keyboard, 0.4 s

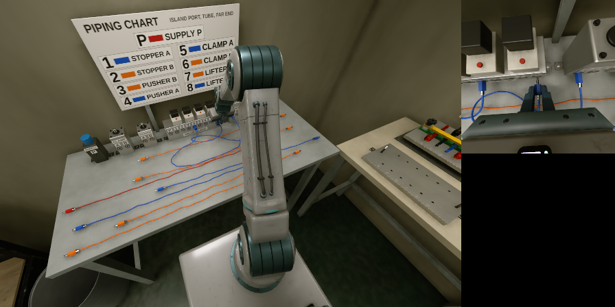R -59 575 708, -18 91 39, 91 0 42, 13. Base. Head -24 49. Camera 638, 0 76 65, 100 0 0

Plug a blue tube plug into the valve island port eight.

> a4 f1 w7 x13
